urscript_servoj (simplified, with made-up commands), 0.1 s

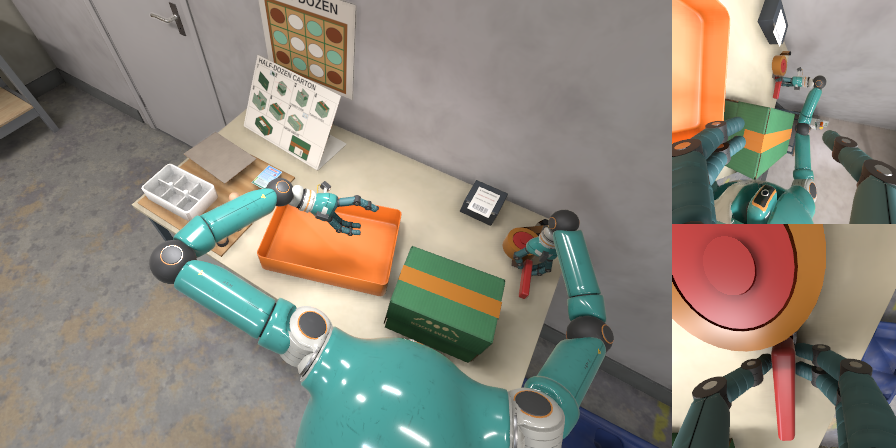R joints 81 48 -33 65 64 -107 114, 611 -294 30, -7 1 -100, 0 -100 -1, 20, tips 0 -19 144, 12 19 146, -12 18 145. L joints 94 116 -70 121 -7 47 -77, 432 217 288, 25 -89 -38, 14 -36 92, 85, tips 0 52 146, 12 -51 146, -12 -51 147. Torso joints 404. Base. Camera -139 76 1117, 53 20 -83, 35 -94 -1
right: servoj([1.4175, 0.8404, -0.5675, 1.1360, 1.1151, -1.8661, 1.9904])
right: rq_move(214)
right: set_thumb([0.000, -0.019, 0.144])
right: set_index([0.012, 0.019, 0.146])
right: set_middle([-0.012, 0.018, 0.145])
left: servoj([1.6467, 2.0256, -1.2153, 2.1085, -0.1144, 0.8149, -1.3383])
left: rq_move(82)
left: set_thumb([0.000, 0.052, 0.146])
left: set_index([0.012, -0.051, 0.146])
left: set_middle([-0.012, -0.051, 0.147])
set_torso([0.404])
set_base([0.000, 0.000, 0.0000])

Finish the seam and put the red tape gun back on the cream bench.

right: servoj([1.4105, 0.8413, -0.5666, 1.1385, 1.1154, -1.8620, 1.9902])
right: rq_move(192)
right: set_thumb([0.000, -0.027, 0.145])
right: set_index([0.012, 0.026, 0.146])
right: set_middle([-0.012, 0.026, 0.146])
left: servoj([1.6477, 2.0268, -1.2142, 2.1089, -0.1144, 0.8154, -1.3373])
left: set_middle([-0.012, -0.050, 0.147])
